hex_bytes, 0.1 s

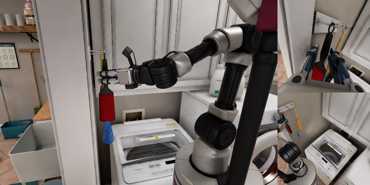R -126 138 636, -79 17 59, 60 0 80, 40. Camera 1802, 0 30 95, 100 -1 0

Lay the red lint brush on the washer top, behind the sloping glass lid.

8007FF7FB800800800FFA
